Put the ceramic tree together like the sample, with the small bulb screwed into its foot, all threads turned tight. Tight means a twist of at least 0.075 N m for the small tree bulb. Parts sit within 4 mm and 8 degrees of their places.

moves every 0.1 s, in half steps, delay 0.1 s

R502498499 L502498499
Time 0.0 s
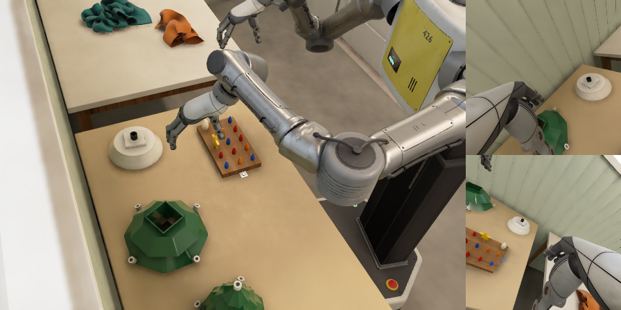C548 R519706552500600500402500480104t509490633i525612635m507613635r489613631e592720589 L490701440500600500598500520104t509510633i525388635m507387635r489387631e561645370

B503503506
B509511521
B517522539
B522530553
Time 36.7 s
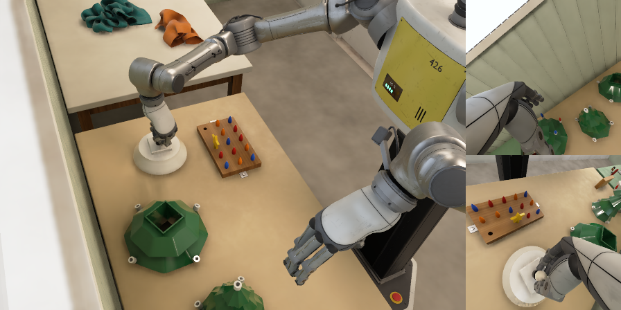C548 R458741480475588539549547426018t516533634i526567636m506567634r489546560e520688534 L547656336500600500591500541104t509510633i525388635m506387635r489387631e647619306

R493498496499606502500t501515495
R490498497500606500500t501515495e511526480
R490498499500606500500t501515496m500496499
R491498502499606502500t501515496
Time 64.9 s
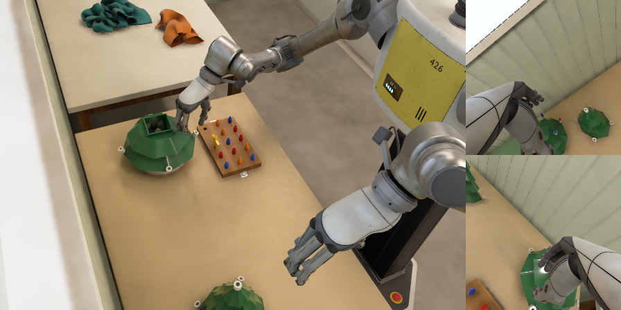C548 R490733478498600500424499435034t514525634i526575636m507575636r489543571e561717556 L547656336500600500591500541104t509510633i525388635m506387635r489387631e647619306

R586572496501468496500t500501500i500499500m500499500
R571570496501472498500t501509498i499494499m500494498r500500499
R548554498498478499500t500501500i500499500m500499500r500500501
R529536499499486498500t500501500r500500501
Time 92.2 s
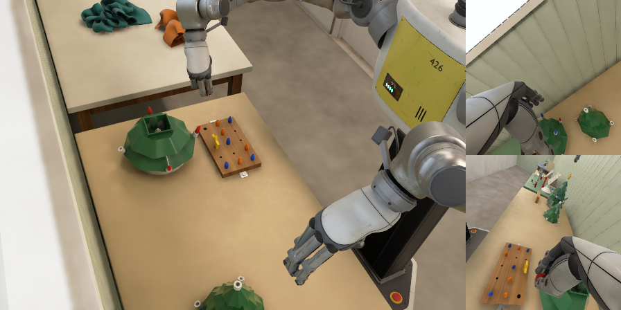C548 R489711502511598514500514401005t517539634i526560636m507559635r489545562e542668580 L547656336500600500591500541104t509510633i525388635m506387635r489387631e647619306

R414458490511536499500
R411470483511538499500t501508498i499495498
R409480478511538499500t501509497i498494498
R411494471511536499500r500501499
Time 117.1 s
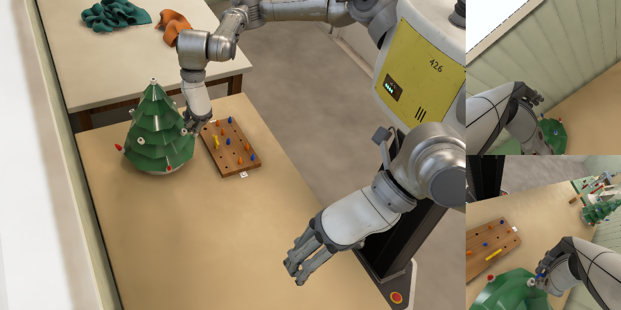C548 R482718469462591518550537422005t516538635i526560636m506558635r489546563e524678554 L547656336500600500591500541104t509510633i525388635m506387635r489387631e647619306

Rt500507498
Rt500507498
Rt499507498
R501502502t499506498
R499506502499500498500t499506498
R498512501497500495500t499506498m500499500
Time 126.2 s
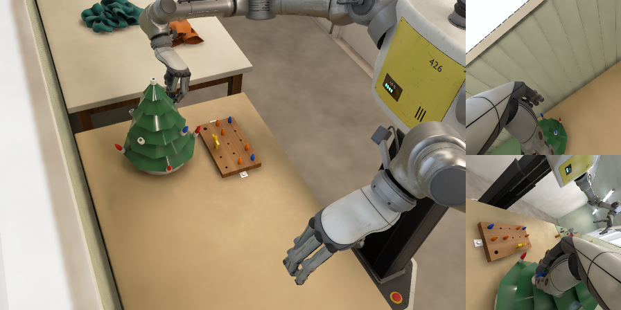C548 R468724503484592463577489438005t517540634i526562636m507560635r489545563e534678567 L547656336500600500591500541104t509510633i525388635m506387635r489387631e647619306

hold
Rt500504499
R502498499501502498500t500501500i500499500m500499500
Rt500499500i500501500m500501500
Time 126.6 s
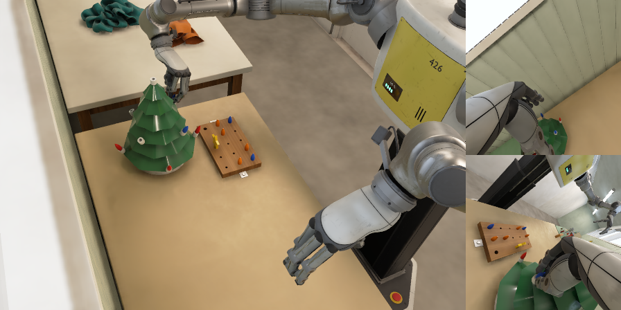C548 R468724503484592463577488437006t517539634i526562636m507560635r489545563e534678567 L547656336500600500591500541104t509510633i525388635m506387635r489387631e647619306

hold
Rt500499500i500501500m500502500
R502498501i500502500
R503492503t500497500i500504500m500504500
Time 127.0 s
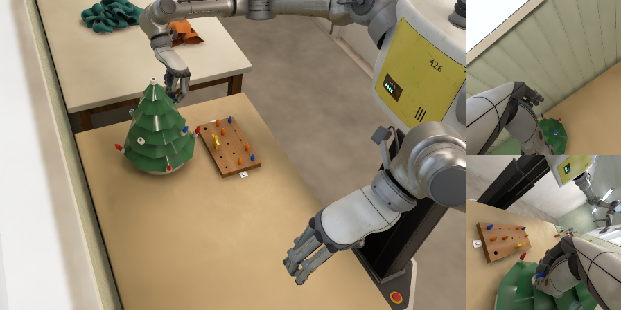C548 R468724502484592464577488437009t516538635i526564636m507562635r489545563e534678567 L547656336500600500591500541104t509510633i525388635m506387635r489387631e647619306

R506482508t499494500i500507500m500507500r500499503
R518468517500504500500t499491500i500508500m500510500r500499505
R533460525503506497500r500499506
R556474529508512494500r500499505e536468551
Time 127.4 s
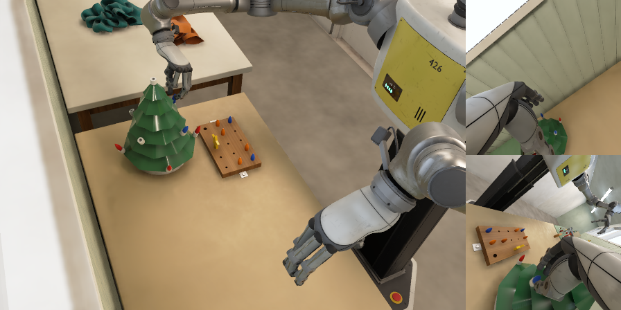C548 R471719506484592465575488435025t515530635i526572636m507571635r489544567e537675572 L547656336500600500591500541104t509510633i525388635m506387635r489387631e647619306

R577494530513518491500
R588520527516520488500r500500502
R590540521516522486500
R587554516516522486500r500500501
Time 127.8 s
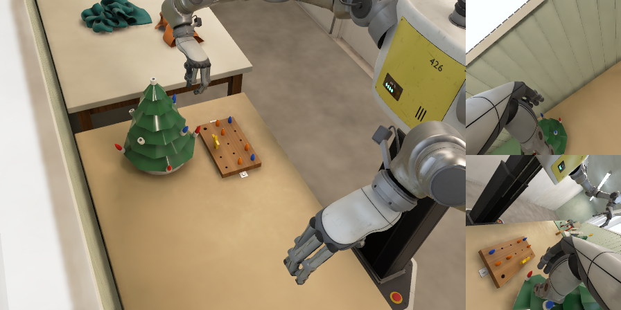C548 R488722512487597477564491424028t515529634i526573636m507572635r489544571e549669585 L547656336500600500591500541104t509510633i525388635m506387635r489387631e647619306

R583562513516522486500
R577566512518522488500
R574572511518522488500
R564572508516520488500
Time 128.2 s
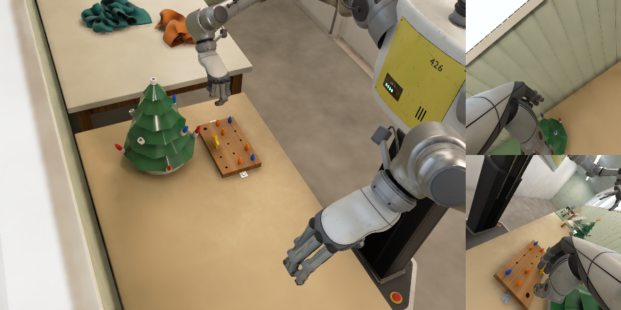C548 R504736515493599491550496414028t515528634i526573636m507572635r489543571e559668591 L547656336500600500591500541104t509510633i525388635m506387635r489387631e647619306

R552570507513518489500e515514504
R536554503510514492500
R520532501505508495500
R510514501502504499500
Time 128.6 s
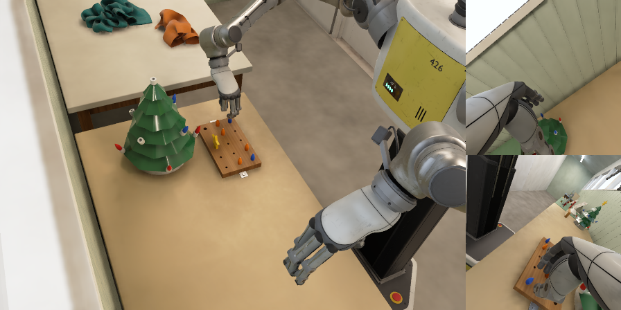C548 R512748516499600499541500409028t515528634i526573636m507572635r489543571e562671592 L547656336500600500591500541104t509510633i525388635m506387635r489387631e647619306

hold
R504498501
hold
hold
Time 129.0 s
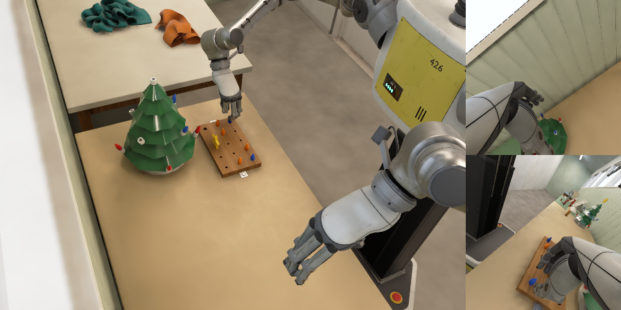C548 R513749516499600500540500408028t515528634i526573636m507572635r489543571e562671592 L547656336500600500591500541104t509510633i525388635m506387635r489387631e647619306

hold
R500510500501500498500t501504500i500496500m500497500
R501522502t501506500i500494500m500495500
R501532502i500494500
R501534502t501505500i500494500m500495500
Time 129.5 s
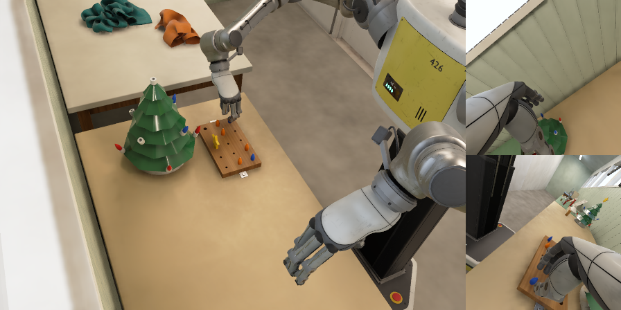C548 R513752516500600500540500408020t516533634i526568636m507569635r489543571e562674591 L547656336500600500591500541104t509510633i525388635m506387635r489387631e647619306

R502526501t501505500i500494500m500495500
R502516501t501505500i500494500m500495500
Rt501505500i500494500m500495500
R502500499t501505500i500494500m500495500
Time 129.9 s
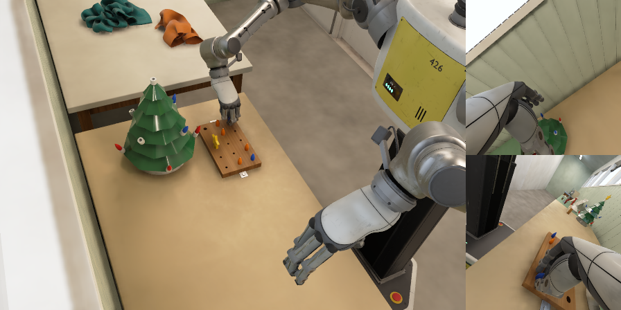C548 R513757517500600500540500408009t516538635i526562636m507563635r489543571e562677590 L547656336500600500591500541104t509510633i525388635m506387635r489387631e647619306

Rt500499500i499499499m500495500
R502498501t500503499i499496499m500499499
R502490501t501508497i499495498m500498498r500500499
R501478498t501512497r500500497
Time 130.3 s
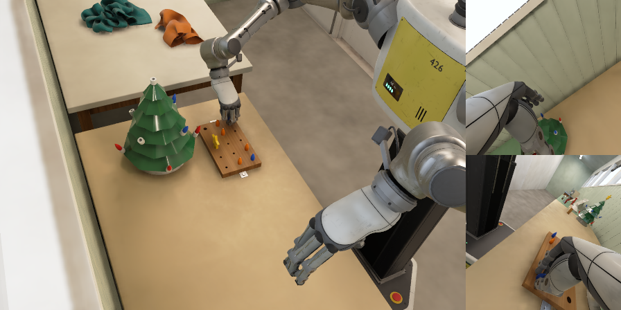C548 R513757516500600500540500408007t516537635i526560636m507560635r489543571e562676590 L547656336500600500591500541104t509510633i525388635m506387635r489387631e647619306

R500454494t501509498
R500432485502502499500t501508498r500500497
R497414470507504498500t501507498m499497499r500500497
R493404455509506498500t501508497i498495498r500500497
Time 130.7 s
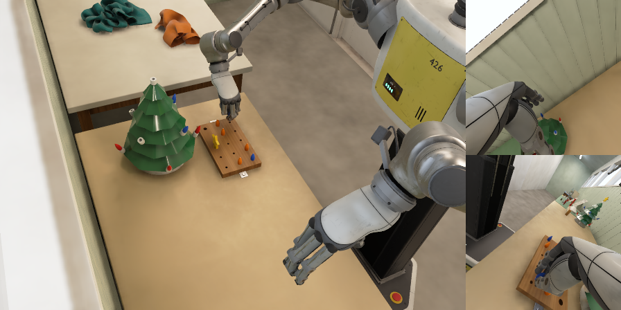C548 R512746514501600501539501408005t517539635i527560636m507561635r489543568e559669591 L547656336500600500591500541104t509510633i525388635m506387635r489387631e647619306

R488402443509506496500t501508497r500500497
R485404438509508496500t501509497i498494498m500496498r500501497
R482406435509508496500t501508498m500497499r500501497
R480408435509508496500t501507498i499495498r500501498
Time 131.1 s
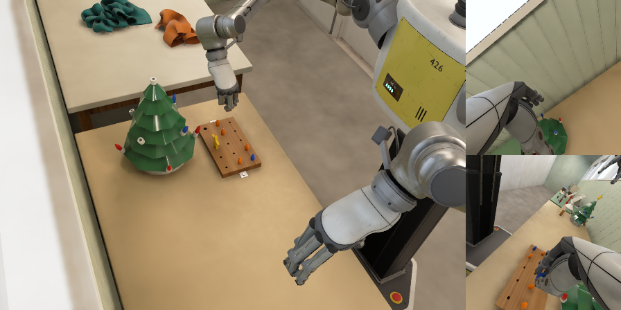C548 R509726503503600509535507406005t517539634i526560636m507561635r489544564e549664587 L547656336500600500591500541104t509510633i525388635m506387635r489387631e647619306

R474412431509508496500t500508498m500498499r500501499
R469416430509508498500t501508498
R461422426509508498500t500508498
R456426424509508496500
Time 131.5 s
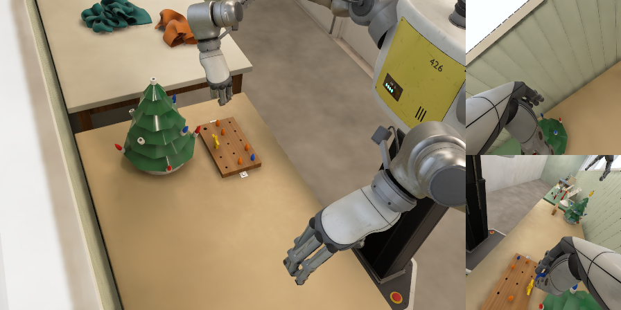C548 R503708489505599516529513405005t517539635i526560636m507561635r489545562e534663575 L547656336500600500591500541104t509510633i525388635m506387635r489387631e647619306

R447434424509508496500
R441442425509508498500t500508498m500497499
R431456424509508498500t500509497i499494498r500501500
R424468428509508498500t500510497r500501499
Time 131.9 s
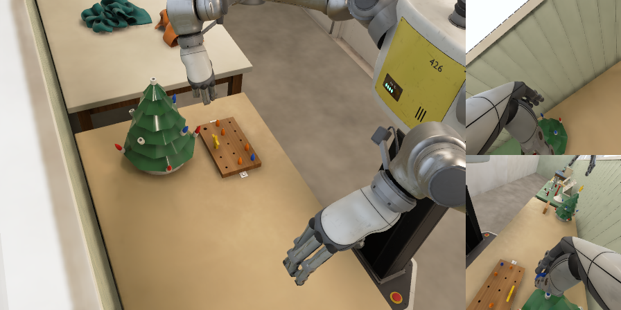C548 R491696473510597522524520405005t517539635i526560636m507561635r489545562e519662555 L547656336500600500591500541104t509510633i525388635m506387635r489387631e647619306

R414488434509508498500t500510497i498494498
R407506443510508501500t500509497m500496498r500501498
R407528453510506501500t500509497
R408544464510506501500t500509497
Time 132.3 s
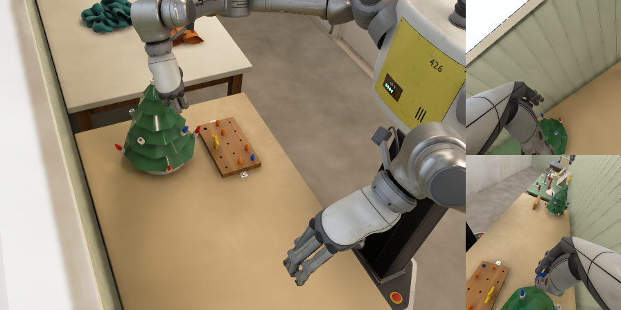C548 R473694459513595529520526405005t517539634i526560636m507561635r489547561e509660533 L547656336500600500591500541104t509510633i525388635m506387635r489387631e647619306

R411560477510508501500t500510497
R414570488510508501500t500510497
R426578499508508500500t500510497
R439578505508506502500t500510497
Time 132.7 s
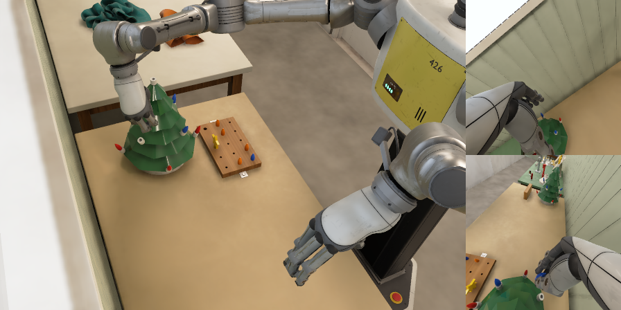C548 R454706454518592535515533407005t517539634i526560636m507561635r489547560e506661513 L547656336500600500591500541104t509510633i525388635m506387635r489387631e647619306

R458562510505504503500t500510497
R477542509503502503500t500510497
R491522510t500510497
R498508506501500502500t500510497
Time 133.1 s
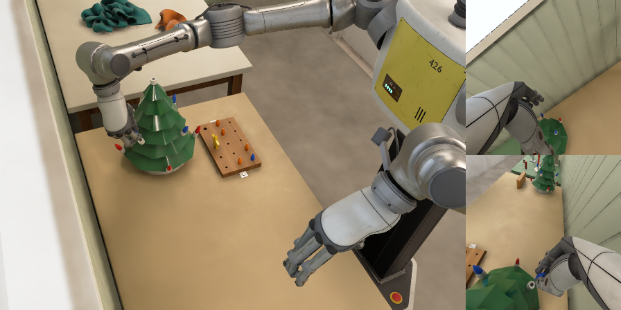C548 R446717455519590538512536408005t517539634i526560636m507561635r489547560e506661503 L547656336500600500591500541104t509510633i525388635m506387635r489387631e647619306

Rt500510497
R503500503t500510497
Rt500510497
R504504507t500510497
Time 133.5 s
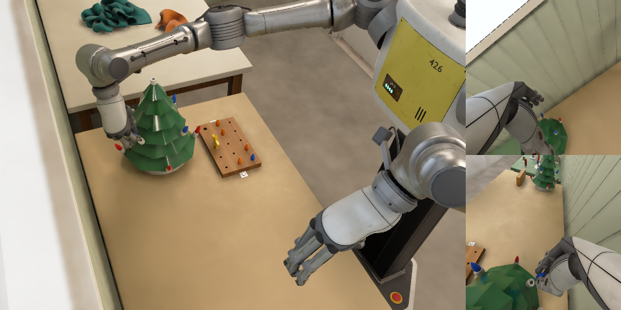C548 R446718456518590539512537408005t517539634i526560636m507561635r489547560e506661503 L547656336500600500591500541104t509510633i525388635m506387635r489387631e647619306

R506508510498500501500t500510497
R509514513t500510497
R511518515496500501500t500510497
R509518515t500510497
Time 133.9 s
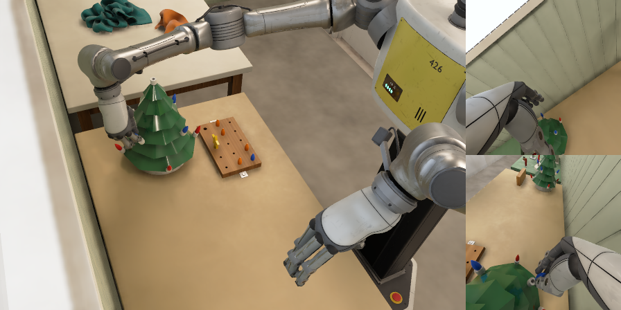C548 R447720457518591538512536407005t517539634i526560636m507561635r489547560e506664507 L547656336500600500591500541104t509510633i525388635m506387635r489387631e647619306

R507518512t500510497
R506514508t500510497
R505510505t500510497
Rt499510497
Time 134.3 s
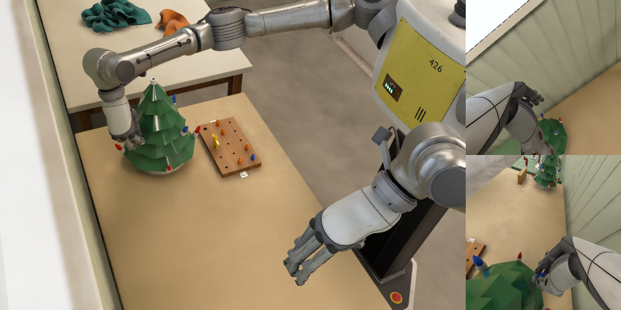C548 R448724459518591536512535407005t517539634i526560636m507561635r489547560e507666509 L547656336500600500591500541104t509510633i525388635m506387635r489387631e647619306

Rt499510497
Rt499510497m499497499
Rt499510497
Rt499507498i499495499m500498499
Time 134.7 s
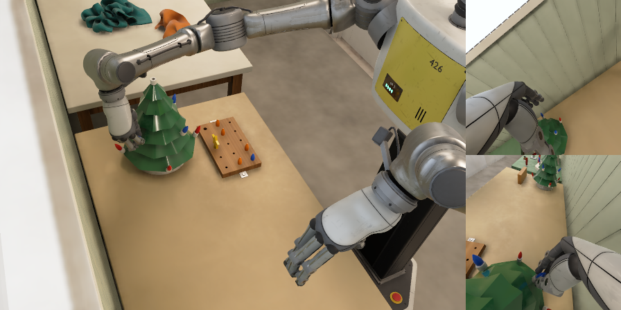C548 R448724459518591536512535407005t517539634i526560636m507561635r489547560e507666509 L547656336500600500591500541104t509510633i525388635m506387635r489387631e647619306

R503500503500502500500t500502500i500498500m501499500
R503500503502504501500t500499500i500501500m501500500
Rm500501500
Rt500499500m500501500
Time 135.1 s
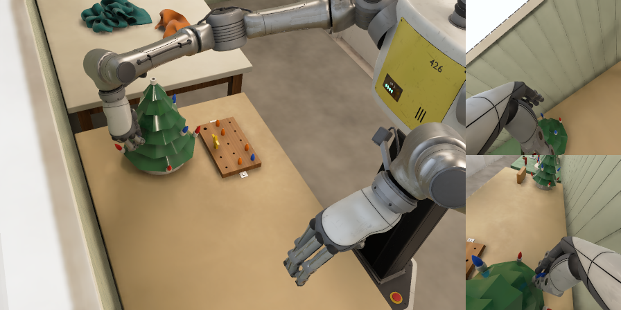C548 R448724459518591537510536407007t516538635i526561636m507561635r489547560e507666509 L547656336500600500591500541104t509510633i525388635m506387635r489387631e647619306

Ri500501500m500502500
R501498502t500497500i500504500m500504500
R500490500t499494499i500509499m500508499r500499503
R502480494t499491499i499513499m500510500r500497506
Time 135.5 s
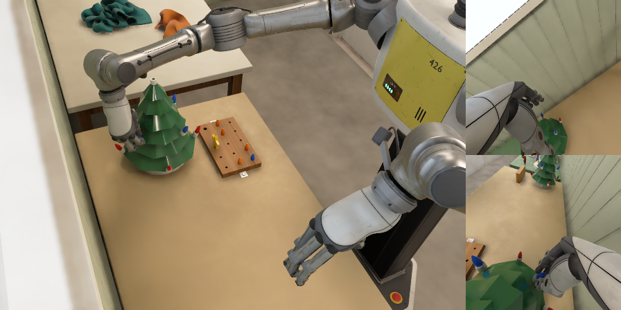C548 R447724459518591537510536407011t516536635i526563636m507564635r489547560e507666509 L547656336500600500591500541104t509510633i525388635m506387635r489387631e647619306

R507460489498496501500t499493500i499509500r500497507
R516442486496492501500i500504500r500498507
R541434492492486500500t500499500r500499505e497482536
R570436502490480499500i500499500
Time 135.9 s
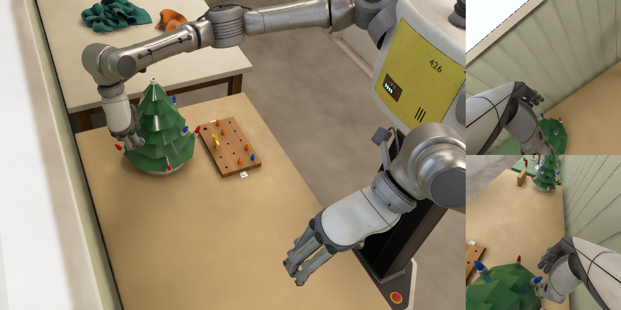C548 R449716456516592536514534407029t515528634i526573635m507573635r489543568e506663513 L547656336500600500591500541104t509510633i525388635m506387635r489387631e647619306

R593452516488478499500r500500502
R604468523488476499500
R609488526486474498500
R608502528486474496500
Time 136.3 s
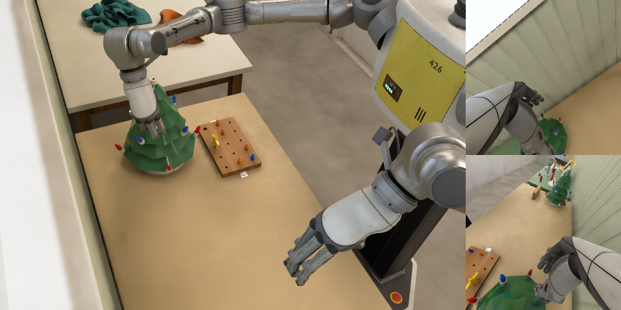C548 R468707458509595530529527408028t515529634i525573636m507573635r489543571e510666533 L547656336500600500591500541104t509510633i525388635m506387635r489387631e647619306

R608516530486476496500
R606526530486476496500
R604536529488474497500
R600544530488474497500
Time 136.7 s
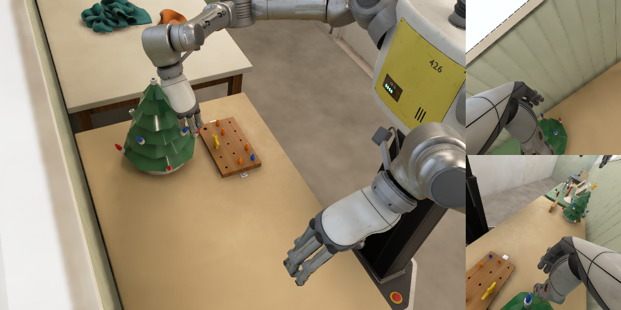C548 R490711464504597522546518413028t515529634i525573636m507573635r489543571e518672548 L547656336500600500591500541104t509510633i525388635m506387635r489387631e647619306

R596552529486476496500
R592558528486476498500
R588564527486474498500
R584570528488474499500
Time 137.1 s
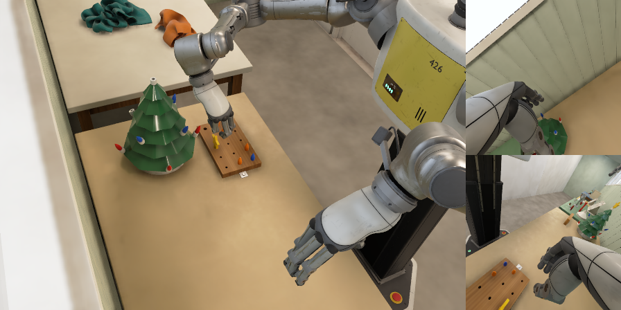C548 R509722469501599514561510421028t515529634i525573636m507573635r489543571e528680559 L547656336500600500591500541104t509510633i525388635m506387635r489387631e647619306

R578576526488476499500
R573580523488476499500
R563578519488476499500
R554574516490478499500
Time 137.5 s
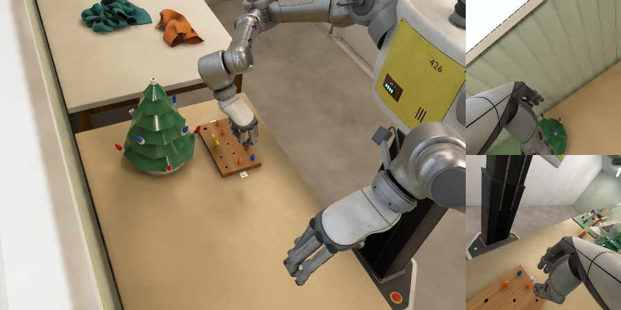C548 R524738474500600505574504433028t515529634i525573636m507573635r489543571e538687566 L547656336500600500591500541104t509510633i525388635m506387635r489387631e647619306

R536558512492484500500
R521538507494490500500
R512516503
R504504501
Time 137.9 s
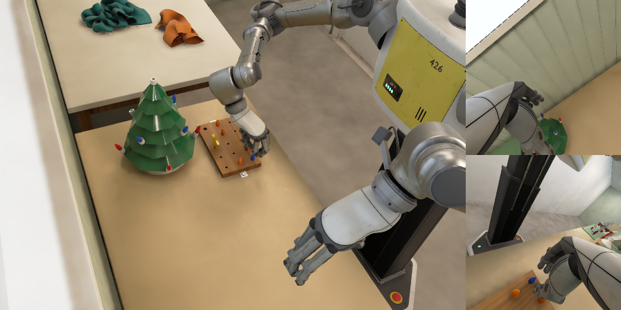C548 R531749475500600500581500441028t515529634i525573636m507573635r489543571e542692567 L547656336500600500591500541104t509510633i525388635m506387635r489387631e647619306

hold
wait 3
R501498502
hold
hold
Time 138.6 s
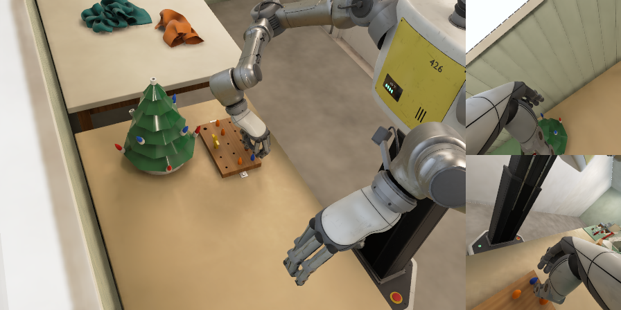C548 R531749476500600500581500441028t515529634i525573636m507573635r489543571e542691567 L547656336500600500591500541104t509510633i525388635m506387635r489387631e647619306

R501500502
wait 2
R502508501t500503500i500496500m500497500
R502520499501498498500t501504500i500495500m500495500
R502530499i500494500
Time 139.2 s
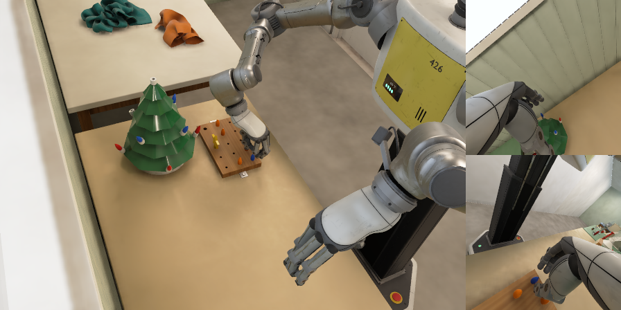C548 R531751475500600500581500441023t515531634i525570636m507571635r489543571e542693567 L547656336500600500591500541104t509510633i525388635m506387635r489387631e647619306

R502532501t501504500i500494500m500495500
R502524501i500494500m500495500
R502514501t500503500i500494500m500495500
R502506501t501503500i500494499m500495500
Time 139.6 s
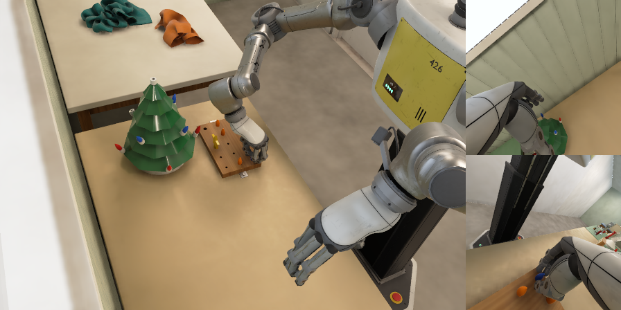C548 R531757475501600500581499442013t516535634i525563636m507565635r489543571e543695565 L547656336500600500591500541104t509510633i525388635m506387635r489387631e647619306

Rt501504500i500494499m500495500
Ri500494500m500495500
Rt500499500i500501500m500495500
Ri500501500m500495500
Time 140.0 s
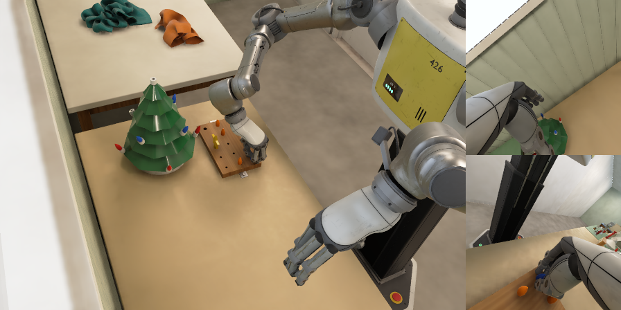C548 R531757475500600500581499442007t516536634i526559636m507560636r489543571e543695565 L547656336500600500591500541104t509510633i525388635m506387635r489387631e647619306

R501498502t501505499i499497499m499499499
R501492502t501509498i499495499m499499499r500500497
R501480502t501507499i499496499m499500499
R497456505502504501500i499496499m500498499r500500497
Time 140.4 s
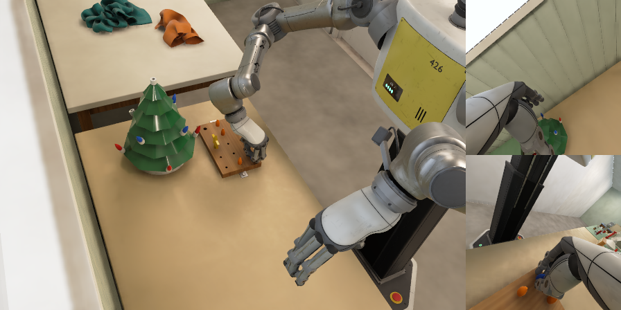C548 R531755475500600500581500442006t516537634i526559636m506559636r489543569e543694566 L547656336500600500591500541104t509510633i525388635m506387635r489387631e647619306

R491436510502510499500t500506499r500500497
R480418522502520494500t500507498i499495498r500500497
R467408531503528490500t500507498m500497499r500500497
R457406536503534488500t501508497i499495498m500497498r500501497
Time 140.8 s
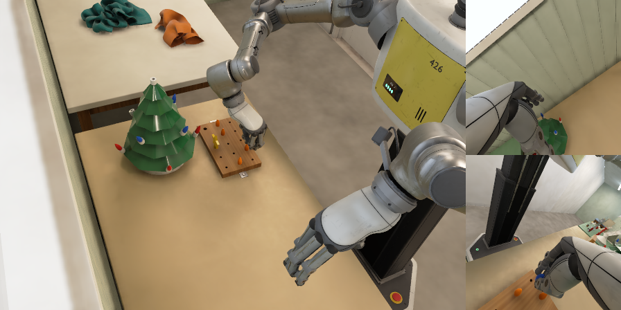C548 R527740479504600501573498431005t516537634i526558636m507559635r489543566e541684572 L547656336500600500591500541104t509510633i525388635m506387635r489387631e647619306

R453408539503536488500t501509497i499494498m500496498r500501497
R448412542505536489500t500509497
R443414543505536489500t500509498r500501498
R438416542505536489500t500509498r500501498
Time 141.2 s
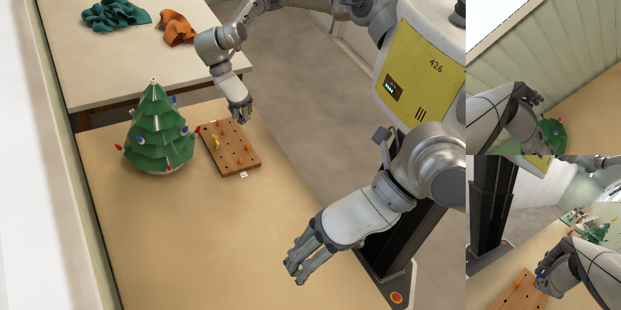C548 R516721488512599502553496415005t516537634i526558636m507559635r489545562e541670579 L547656336500600500591500541104t509510633i525388635m506387635r489387631e647619306

R434420541504536491500t500509498
R430426540504536491500t500509497r500501499
R426428539504536491500t500508498i498495499m499497499
R418434537505536489500t500507498i498496498m499498499
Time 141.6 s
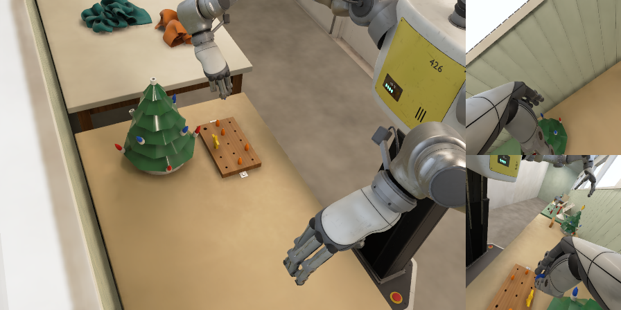C548 R502705496519598501528496404005t516537634i526558636m507559635r489546561e541659582 L547656336500600500591500541104t509510633i525388635m506387635r489387631e647619306

R413442533505536489500t500507498i498495498
R408450528504536491500t500507498m500498499r500500501
R403460522504536491500t500508498
R398472517504536491500t500508498i499494498m500497499
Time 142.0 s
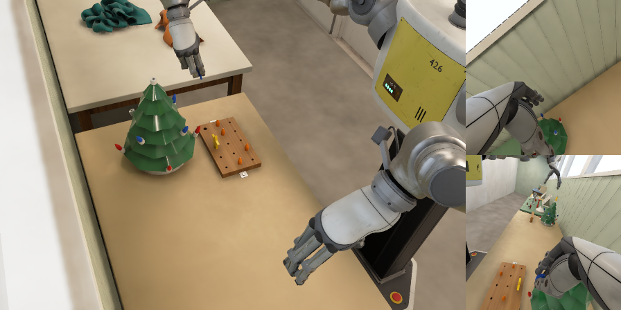C548 R482694502527596498502497400005t516537634i526558636m506559635r489546561e536656578 L547656336500600500591500541104t509510633i525388635m506387635r489387631e647619306

R396486512504534491500t500509497
R394502503506534493500t500509497r500500499
R394518495506536493500t500509497e445512432
R400534486506536493500t500508498e448512429
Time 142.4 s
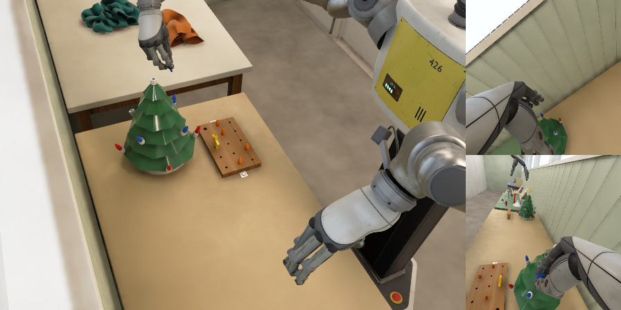C548 R460694503534594493477501403005t516538634i526558636m506559635r489546561e525658566 L547656336500600500591500541104t509510633i525388635m506387635r489387631e647619306

R406546480506536493500t500508498
R414558473506536493500t500508498
R424568468506536493500t500509498
R436574467506534493500t500509498
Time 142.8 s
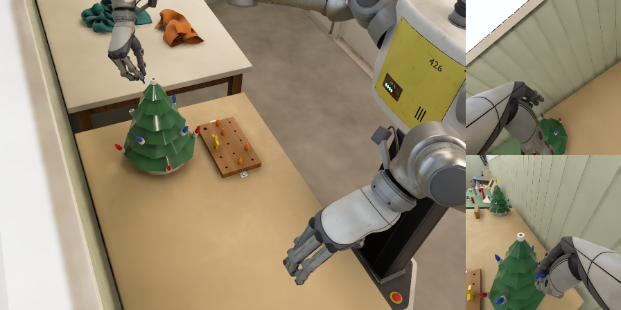C548 R441705498538591486453506412005t516537634i526558636m506558635r489546561e516661551 L547656336500600500591500541104t509510633i525388635m506387635r489387631e647619306

R450572468505530495500t500509498
R469558475505522497500t500509497
R484538483504516499500t500509497
R496520493t499509497
